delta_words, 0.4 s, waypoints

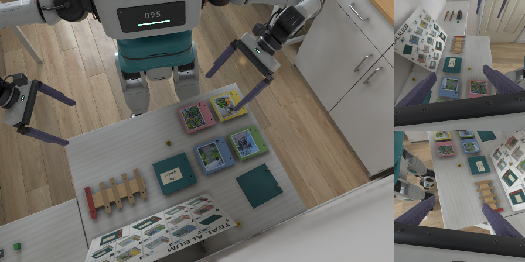R -380 792 398, 54 84 2, 3 0 -100, 128. L 102 714 472, -62 67 -41, -58 -4 81, 128. Base. Camera 1024, 3 90 43, 100 -3 0

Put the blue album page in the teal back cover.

R right 0 L right 0 B514500500
